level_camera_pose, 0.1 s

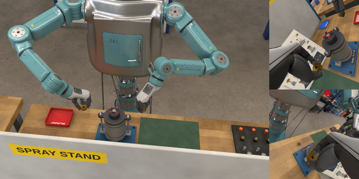R -235 1001 873, 0 100 -1, 96 0 27, 11, tips 15 28 124, 16 65 125, 7 45 63. L 46 972 840, 0 100 0, 67 0 74, 10, tips 15 -29 124, 15 -64 125, 7 -45 63. Base. Camera 1190, 0 71 70, 100 -1 0
R441750468500600499596500527011t500500500i500500500m500500500 L511743460500600500567500574010t500500500i500500500m500500500 B500500500

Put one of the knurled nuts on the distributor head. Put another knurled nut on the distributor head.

R444742466500600500577500564000t501515496i502485495 L501738458500600500569500573000t501485495i502515495
